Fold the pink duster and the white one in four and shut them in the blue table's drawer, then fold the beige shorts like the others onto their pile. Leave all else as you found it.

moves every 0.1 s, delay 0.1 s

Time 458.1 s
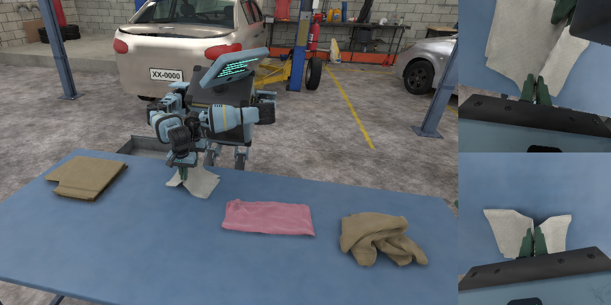C531 R457677495501600509401500515004e419631557 L464677520498600491401499515008e541617534

hold
hold
hold
hold
R500498500 L500498500
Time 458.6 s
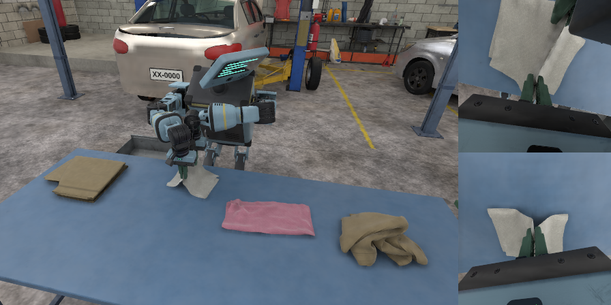C531 R457677495501600509401500515004e419631557 L464677520498600491401499515008e541617534

R500495500 L500495500
R500491500 L500491500
R500487500 L500487500
R500482500 L500482500
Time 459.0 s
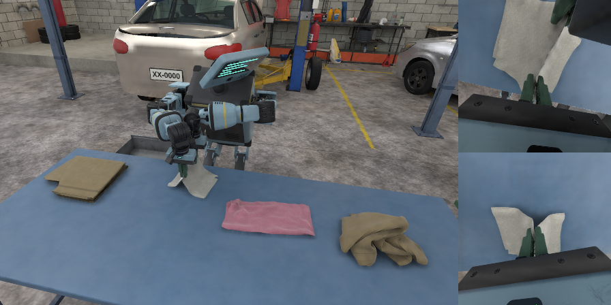C531 R457673495501600509401500515004e420629558 L464673520498600491401499515008e541616534

R500479500 L500479501
R500478500 L500478501
R500477500 L500478500
R500478500 L500478500
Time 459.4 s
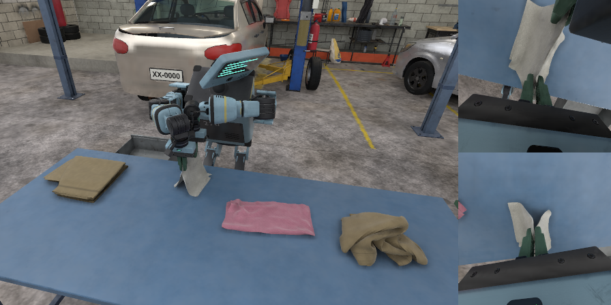C531 R457665495501600509401500515004e422626558 L464665520498600491401499515008e541613535

R501478501 L500479500e499488505
R502478503 L501478502e500486506
R503477505 L503477505
R505480509 L506480509
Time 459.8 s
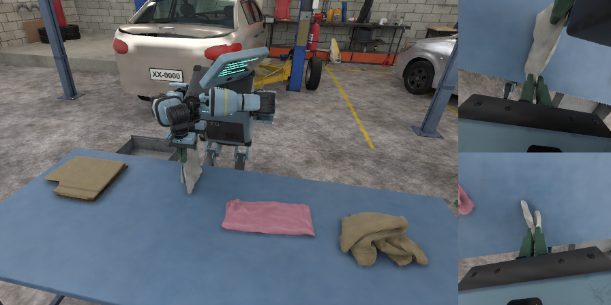C531 R458654496501600509401500515004e425619559 L464654522498600491401500515008e541607538

R507482512 L508482512
R508488514e489490506 L508489514
R509494515e487490507 L509494515
R510497517e486492506 L510497517
